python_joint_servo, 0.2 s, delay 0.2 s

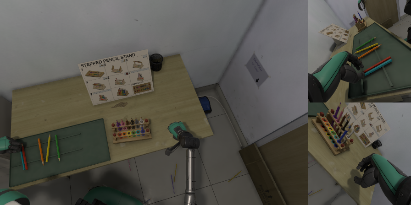R joints 48 36 -35 77 65 -66 -37, 607 -219 899, 10 -7 -99, 62 78 1, 24, tips 15 27 124, 21 66 125, 4 66 126, -13 67 122, -28 69 110. L joints -45 55 39 69 -56 77 80, 221 576 806, 9 -20 -98, -71 67 -20, 11, tips 15 -34 125, 23 -60 125, 6 -60 125, -10 -40 66, -21 -39 60. Torso joints 295. Base. Camera 271 -228 1937, 41 16 -90, 37 -93 1
right.servo_j([0.831, 0.631, -0.605, 1.342, 1.135, -1.146, -0.650])
right.gripper.move(0.024)
right.move_thumb(0.015, 0.027, 0.124)
right.move_index(0.021, 0.066, 0.125)
right.move_middle(0.004, 0.066, 0.126)
right.move_ring(-0.013, 0.067, 0.122)
right.move_little(-0.028, 0.069, 0.110)
left.servo_j([-0.777, 0.966, 0.680, 1.212, -0.971, 1.336, 1.391])
left.gripper.move(0.011)
left.move_thumb(0.015, -0.034, 0.125)
left.move_index(0.023, -0.060, 0.125)
left.move_middle(0.006, -0.060, 0.125)
left.move_ring(-0.010, -0.040, 0.066)
left.move_little(-0.021, -0.039, 0.060)
torso.move(0.295)
base.move(0.000, 0.000, 0.000)

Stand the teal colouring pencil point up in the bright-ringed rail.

right.move_thumb(0.016, 0.027, 0.124)
right.move_ring(-0.012, 0.066, 0.122)
left.servo_j([-0.703, 0.977, 0.589, 1.119, -0.969, 1.332, 1.339])
left.gripper.move(0.012)
left.move_thumb(0.015, -0.033, 0.124)
left.move_middle(0.006, -0.061, 0.125)
